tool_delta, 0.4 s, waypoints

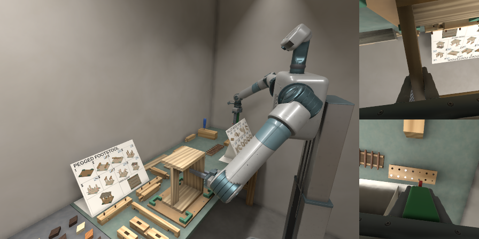R 542 636 1860, -1 100 0, 60 0 80, 42. L 85 674 1100, -80 -1 60, -60 0 -80, 18. Base. Camera 823, 0 31 95, 100 -1 0

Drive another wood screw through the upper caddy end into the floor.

R501500533500500500490 L500500500500501500482 B500500500
